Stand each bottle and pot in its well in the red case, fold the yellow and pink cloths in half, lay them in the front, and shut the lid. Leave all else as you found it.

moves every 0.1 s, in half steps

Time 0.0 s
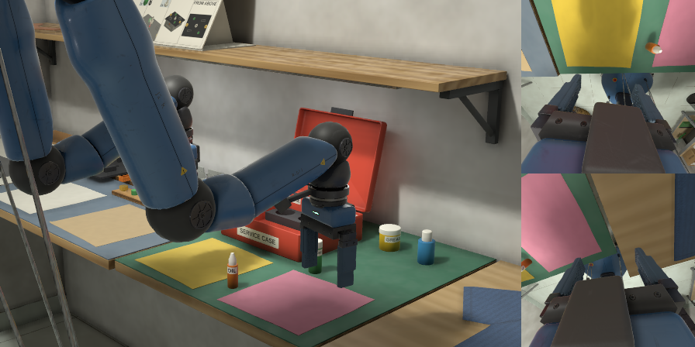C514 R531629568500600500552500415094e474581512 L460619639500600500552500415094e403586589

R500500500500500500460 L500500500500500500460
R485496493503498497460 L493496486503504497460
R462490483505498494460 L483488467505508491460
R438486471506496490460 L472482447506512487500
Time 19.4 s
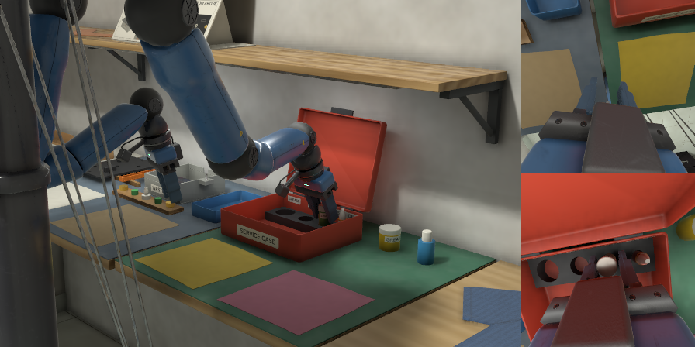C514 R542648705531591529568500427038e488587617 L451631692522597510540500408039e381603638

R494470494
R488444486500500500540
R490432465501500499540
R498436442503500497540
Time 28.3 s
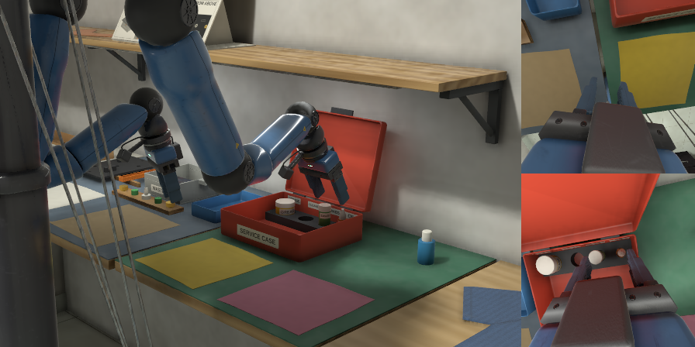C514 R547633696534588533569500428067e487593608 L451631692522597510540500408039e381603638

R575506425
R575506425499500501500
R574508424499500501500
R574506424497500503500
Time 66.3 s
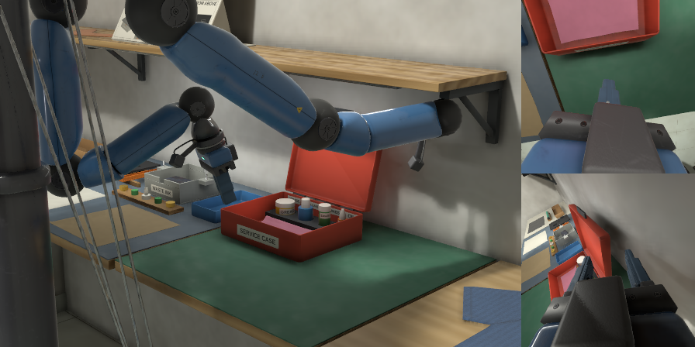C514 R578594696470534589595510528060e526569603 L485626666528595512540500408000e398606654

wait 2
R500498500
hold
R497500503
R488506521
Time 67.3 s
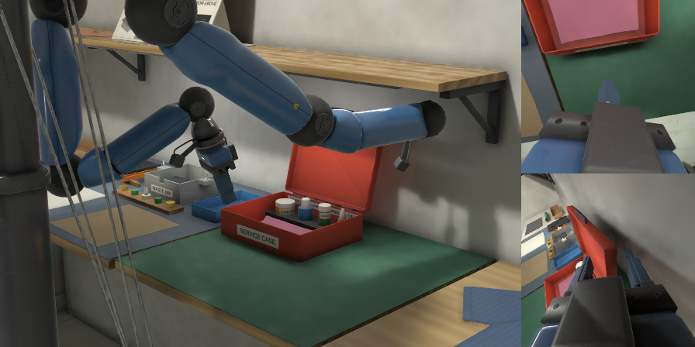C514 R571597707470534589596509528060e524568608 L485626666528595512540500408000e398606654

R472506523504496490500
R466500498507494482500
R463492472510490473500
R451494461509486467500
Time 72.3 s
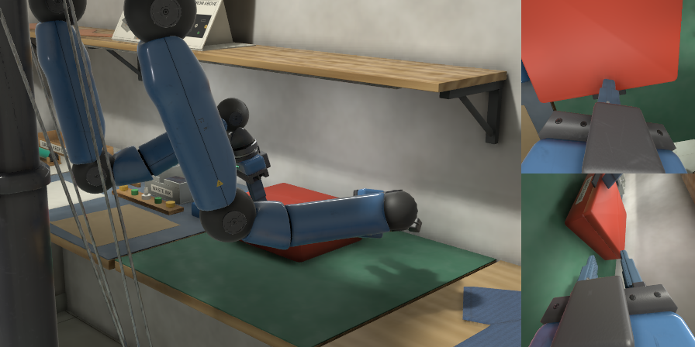C514 R548628647470534589507408538044e488603573 L503634683528595512541500409000e414605657

hold
L497490497
L491470492500500500540
L476456476
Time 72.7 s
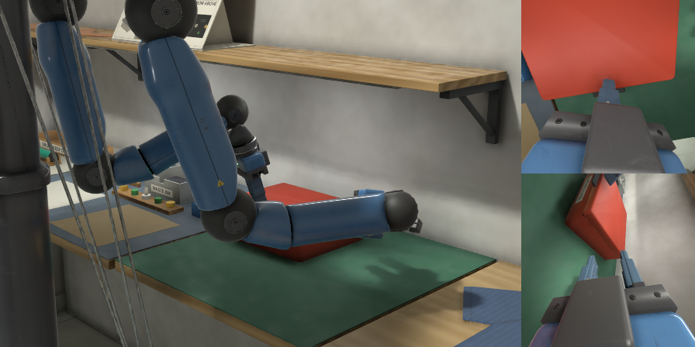C514 R548628647470534589507408538044e488603573 L502632682528595512541500409000e414606657

L458458460
L451470453
L453482454
L461490465
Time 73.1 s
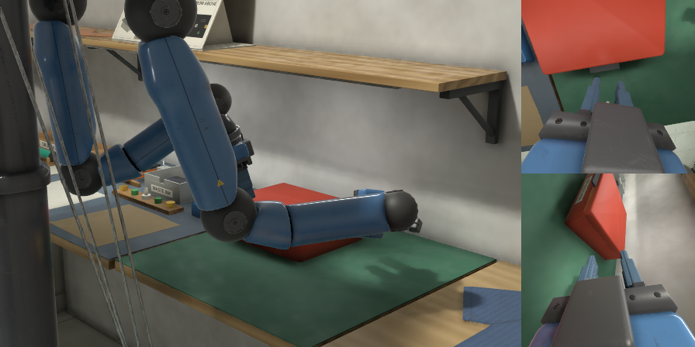C514 R548628647470534589507408538044e488603573 L494625674528595512540500409030e406606655

L474494475
L487498487
hold
hold
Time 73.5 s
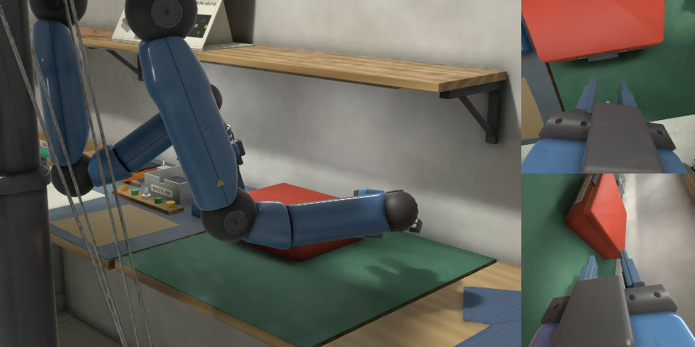C514 R548628647470534589507408538044e488603573 L489624669528595512541500409040e403606654

hold
hold
hold
hold
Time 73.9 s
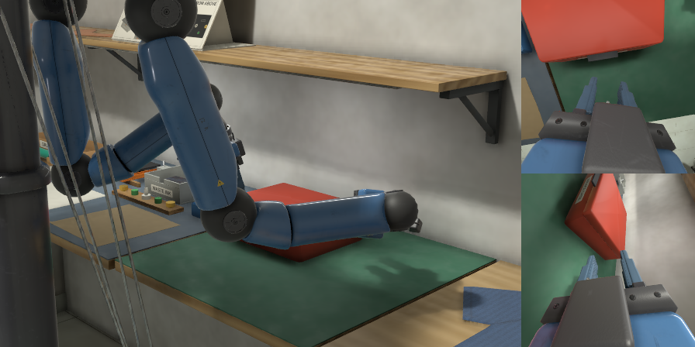C514 R548628647470534589507408538044e488603573 L489624670528595512541500409040e403606654

hold
hold
hold
hold
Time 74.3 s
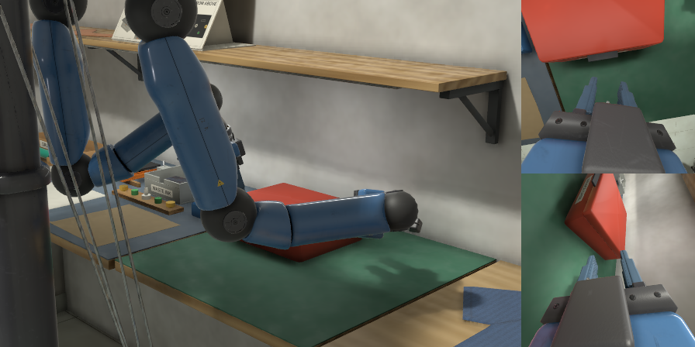C514 R548628647470534589507408538044e488603573 L489624670528595512541500409040e403606654

done
